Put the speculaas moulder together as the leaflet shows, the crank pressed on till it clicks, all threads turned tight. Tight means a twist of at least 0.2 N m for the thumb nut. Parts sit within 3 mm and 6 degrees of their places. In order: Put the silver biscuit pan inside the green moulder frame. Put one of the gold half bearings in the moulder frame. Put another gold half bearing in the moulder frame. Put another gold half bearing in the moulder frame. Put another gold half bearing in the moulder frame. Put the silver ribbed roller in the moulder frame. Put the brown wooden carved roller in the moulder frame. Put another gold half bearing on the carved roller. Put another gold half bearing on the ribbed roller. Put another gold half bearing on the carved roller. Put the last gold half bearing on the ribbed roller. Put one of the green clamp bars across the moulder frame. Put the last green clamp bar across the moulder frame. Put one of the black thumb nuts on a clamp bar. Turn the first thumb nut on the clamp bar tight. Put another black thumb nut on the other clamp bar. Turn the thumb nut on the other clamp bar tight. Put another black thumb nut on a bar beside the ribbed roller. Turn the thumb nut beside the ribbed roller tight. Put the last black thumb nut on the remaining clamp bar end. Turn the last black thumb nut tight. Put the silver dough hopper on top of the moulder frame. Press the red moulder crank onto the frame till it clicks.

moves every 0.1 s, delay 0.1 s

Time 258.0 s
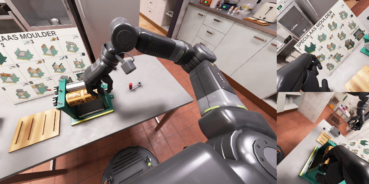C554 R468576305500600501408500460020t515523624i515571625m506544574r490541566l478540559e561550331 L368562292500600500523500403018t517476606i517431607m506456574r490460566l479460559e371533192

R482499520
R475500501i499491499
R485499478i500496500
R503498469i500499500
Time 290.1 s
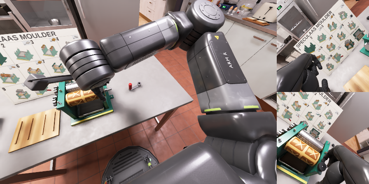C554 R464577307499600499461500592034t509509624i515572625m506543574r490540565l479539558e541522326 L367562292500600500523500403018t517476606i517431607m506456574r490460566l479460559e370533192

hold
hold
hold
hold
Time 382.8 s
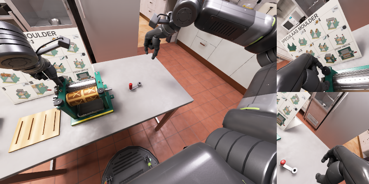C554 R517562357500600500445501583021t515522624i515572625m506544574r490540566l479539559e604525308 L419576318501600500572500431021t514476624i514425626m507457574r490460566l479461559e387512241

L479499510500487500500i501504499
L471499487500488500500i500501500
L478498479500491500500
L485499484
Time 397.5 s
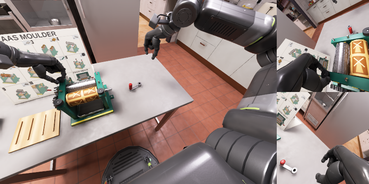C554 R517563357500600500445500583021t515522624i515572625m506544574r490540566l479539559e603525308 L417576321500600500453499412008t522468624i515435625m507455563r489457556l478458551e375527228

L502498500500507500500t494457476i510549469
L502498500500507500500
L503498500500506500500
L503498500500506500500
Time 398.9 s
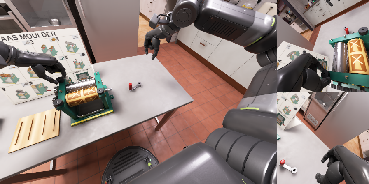C554 R517563357500600499445501583021t515522624i515572625m506544574r490540566l479539559e603525308 L416576321500600499447499415010t522470624i515434625m507455563r489457556l478458551e375528229

Lt499501499i500498500
Lt498506500i500494500m500500502r500501501l500501501
Lt495509500m500501506r500501502l501502505
Lt494507501i500497500r500502506l500501503
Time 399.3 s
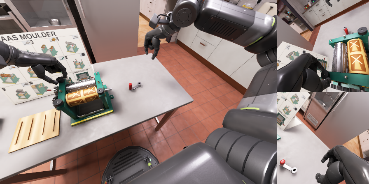C554 R517563357500600499445501583021t515522624i515572625m506544574r490540566l479539559e603525308 L417576321500600499447499415015t522473623i515430625m507455563r489457556l478458551e375528229

Lt495503500i500501500m500500506r500501504l501502505
Lt497500500m500500505l500500503
Lt499499500m500500505r501502503
Lm499500502r501502503l501500502
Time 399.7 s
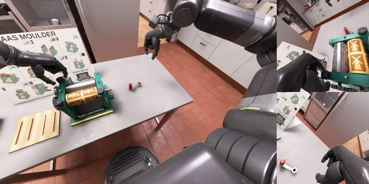C554 R517563357500600499445501583021t515522624i515572625m506544574r490540566l479539559e603525308 L417576321500600499447499415022t516479624i515427625m507456571r490459561l478460556e375528229

Lm499500501r500501503
Lm500500501r500499503l501501502
Lm500500501r500499501
L500493499t500505500i500496500r500499501
L500482498
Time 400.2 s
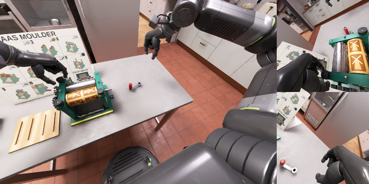C554 R517563357500600499445501583021t515522624i515572625m506544574r490540566l479539559e603525308 L417576321500600499447499415021t515478624i515428625m506457574r490460565l479461559e375528229

L494475491
L485478478500501500500
L476492465e489504464
L471508458500501500500
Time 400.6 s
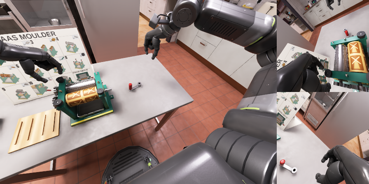C554 R517563357500600499445501583021t515522624i515572625m506544574r490540566l479539559e603525307 L414569317500600499446499416028t515483624i515424625m506456574r490460566l479461559e374527225

L468519455500501500500
L468523455500502500500
L469523455
L470522456500501500500
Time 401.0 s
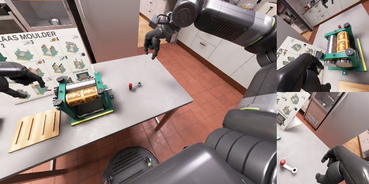C554 R517563357500600499445500583021t515522624i515572625m506544574r490540566l479539559e603525308 L402575300500600500445500417028t515483624i515424625m506456574r490460566l479461559e369534207

L470522456500501500500
L469523455500502500500
L469523455
L469523455
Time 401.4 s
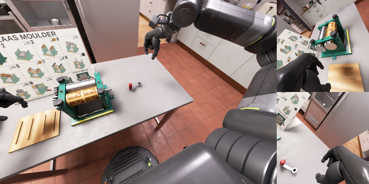C554 R517563357500600499445501583021t515522624i515572625m506544574r490540566l479539559e603525308 L390584282500600500443500418028t515483624i515424625m506456574r490460566l479461559e369544187

L469522455499501500500
L469522456499502500500
L470522458
L472521460500501500500e514514473
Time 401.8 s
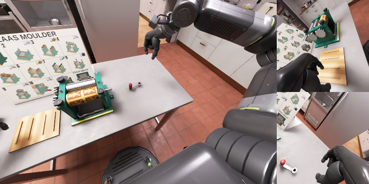C554 R517563357500600499445501583021t515522624i515572625m506544574r490540566l479539559e603525308 L377594264500600500442500419028t515483624i515424625m506456574r490460566l479461559e374550171

Re500504502 L478519468e511512479
Re500499500 L486517480500501500500
L494511491
hold
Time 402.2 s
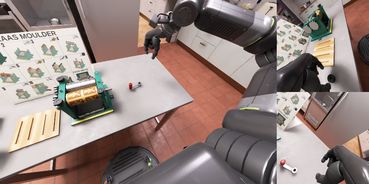C554 R517562357500600500445500583021t515522624i515572625m506544574r490540566l479539559e603526309 L368602252500600501441501419028t515483624i515424625m506456574r490460566l479461559e379555163

hold
hold
hold
hold
hold
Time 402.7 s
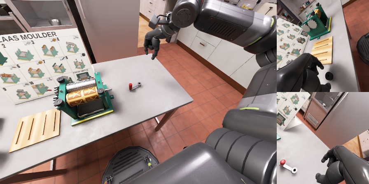C554 R517563358500600500445501583021t515522624i515572625m506544574r490540566l479539559e603526308 L367604251500600500441500419028t515483624i515424625m506456574r490460566l479461559e379555162

L500499501
hold
L501499501
hold
hold
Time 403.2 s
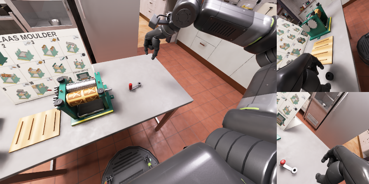C554 R517563358500600500445500583021t515522624i515572625m506544574r490540566l479539559e603526308 L367604251500600500441500419028t515483624i515424625m506456574r490460566l479461559e379555162

hold
L501507500t500499500i500501500
L502515501t500487499i501512499m500500499r500500499l500500499
L502518501499500501500t500498500i500502500m501500500r500500501l500500501
L502516500t501489498i501510498m500500499r499500500l500500499
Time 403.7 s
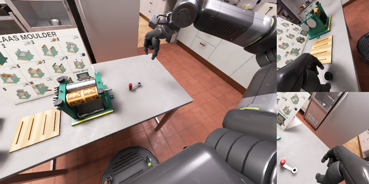C554 R517563358500600500445500583021t515522624i515572625m506544574r490540566l479539559e603526308 L368607251500600500441500419024t515480624i515427625m506456574r490460565l479461559e379555163

L501509500t500504501i500496501m500500501r500500501l500500501
L501503500
hold
hold
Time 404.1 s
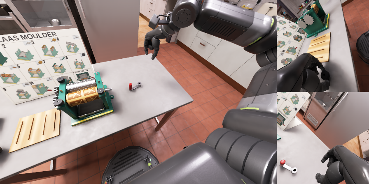C554 R517563358500600500445501583021t515522624i515572625m506544574r490540566l479539559e603526308 L368611251500600499441499419021t515478624i516428625m506457574r490460566l479461560e379554163

hold
Lt500493500i500506500
hold
Lt500494500i500506500
Lt500495500i500507500
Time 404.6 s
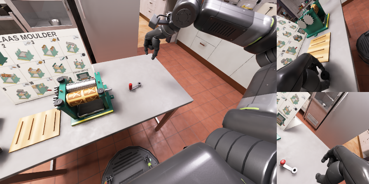C554 R517563358500600500445500583021t515522624i515572625m506544574r490540566l479539559e603526308 L368611251500600499441499419015t515474625i516432626m506457575r490460566l479461560e379554163

Lt500495500i500506500
Lt500499499i500503499
Lt500493498i500507498m500500499r500500499l500500499
Lt501488496i502512496m500500497r500500497l501500497
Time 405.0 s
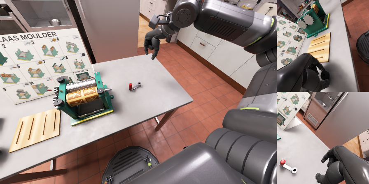C554 R517563358500600500445500583021t515522624i515572625m506544574r490540566l479539559e603526308 L368611251500600499441499419013t515473625i515434626m506457575r490460566l479461560e379554163

Lt501484496i502514496
Lt501485496m500500497r500500497l501499497
Li502515495m500500497r500500497l501500497
Lm500500497r500500497l500500498
Lm500500497r500500497l500500498
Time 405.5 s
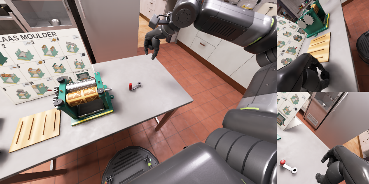C554 R517563358500600500445500583021t515522624i515572625m506544574r490540566l479539559e603526308 L368611251500600499441499419011t515471624i516435626m507456571r490460562l479460556e379554163

hold
Li502514496m500500497r500499497l500499498
L500497500
L500488500m500500497l500499498
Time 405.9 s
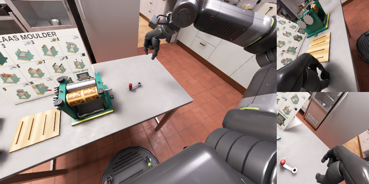C554 R517563358500600500445500583021t515522624i515572625m506544574r490540566l479539559e603526308 L368611251500600499441499419011t515471624i516436625m507456567r491460558l479460553e379554163

L501476500t501485496m500500497r499499498
L502462500
L503452501500499500500
L507447506m500499499r500498499l500499499
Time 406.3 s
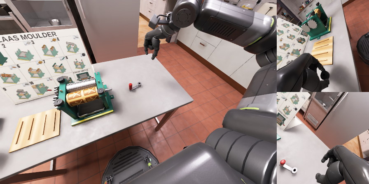C554 R517563358500600500445501583021t515522624i515572625m506544574r490540566l479539559e603526308 L368601252499600500441499419011t515471624i516435626m507456563r490459556l478459552e379554163

L512450512
L520456521500499500500
L528463528500498499500
L535473533500498499500
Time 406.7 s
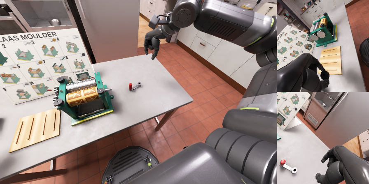C554 R517563358500600500445500583021t515522624i515572625m506544574r490540566l479539559e603526308 L374582258499600500442500418011t515471624i516435626m507455563r490457556l478458551e377552167

L538481537500498500500
L539488538500498500500
L539491539500498500500
Re500501500 L540492539500497500500e492481536
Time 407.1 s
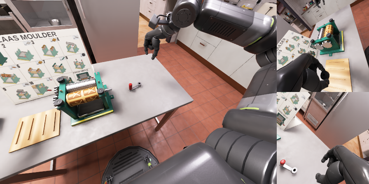C554 R517563358500600500445501583021t515522624i515572625m506544574r490540566l479539559e603526308 L388575272500600499445499417011t515471624i516435626m507455563r490457556l478458551e372547178

L540492538e494478538
L539491538501498500500
L539491538501498500500
L539491538501498500500
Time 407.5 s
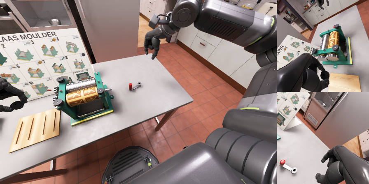C554 R517563357500600500445500583021t515522624i515572625m506544574r490540566l479539559e603526308 L404572288500600499447499415011t515471624i516435626m507455563r490457556l478458551e369538194

L539491537501498500500e505480545
L539492538501497500500e509478547
L539491538e512479547
L540491538501498500500e516480548
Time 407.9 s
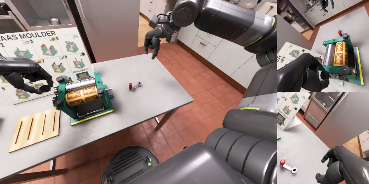C554 R517563357500600499445501583021t515522624i515572625m506544574r490540566l479539559e603526308 L419568304499600499450499413011t515471624i516435626m507455563r490457556l478458551e371530213

L539492537501498499500e519483547
L538492538501498500500e522484546
L539490538501498500500e526483545
L539491537501498500500
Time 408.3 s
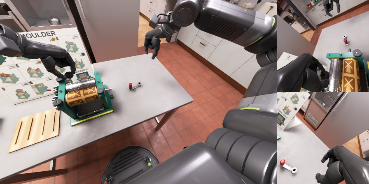C554 R517563357500600500445500583021t515522624i515572625m506544574r490540566l479539559e603526308 L435565320500600499452499412011t515471624i516435626m507455563r490457556l478458551e378523232

L538493536501497500500
L531502530
L523512523
L511518512
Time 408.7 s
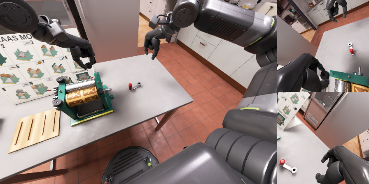C554 R517563357500600499445501583021t515522624i515572625m506544574r490540566l479539559e603526308 L449565334500600499455499411011t515471624i516435626m507455563r490457556l478458551e389518249

L503517503
L500511498e500502501
hold
hold
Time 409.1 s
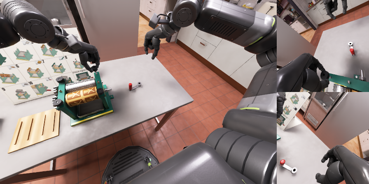C554 R517562357500600499445501583021t515522624i515572625m506544574r490540566l479539559e603525307 L451571336500600500455500411011t515471624i516435626m507455563r490457556l478458551e391520253

hold
hold
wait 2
L498500498
L498500497
